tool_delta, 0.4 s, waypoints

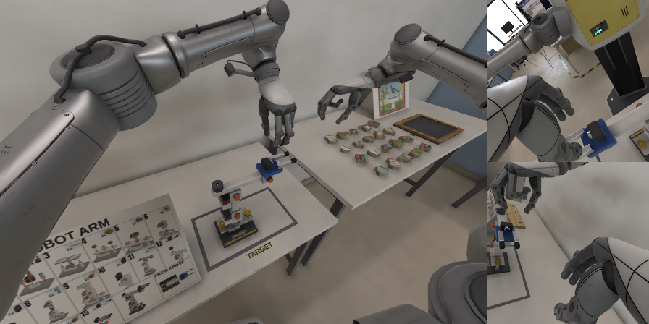R 305 286 556, -23 96 -14, -93 -18 31, 38, tips 14 23 134, 25 78 135, 7 77 136, -11 43 72. L 80 268 410, 4 100 -3, -45 5 89, 43, tips 14 -21 134, 26 -81 135, 7 -81 135, -11 -43 71. Base. Camera 637, 0 66 75, 100 0 0

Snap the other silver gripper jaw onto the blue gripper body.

R500502500500500500499t500500500m500501500r500500499 L546493459501500500516t498508500i500492500m500493500r500500500 B500500500
